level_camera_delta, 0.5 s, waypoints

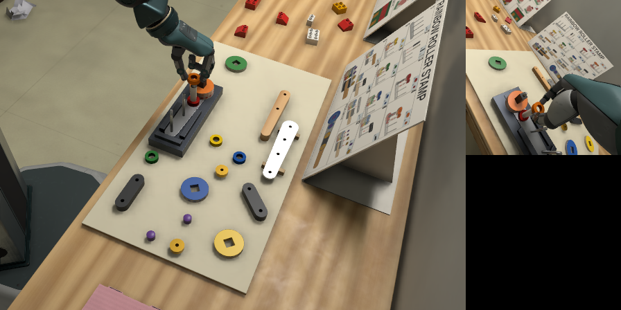R -23 647 731, -1 100 0, 100 1 -3, 11, tips 15 29 124, 15 67 125, 6 44 63. Base. Camera 763, 7 78 63, 100 -10 0

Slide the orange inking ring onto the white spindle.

R500512501500500500489t501507498i501493499m500500500 B501500500
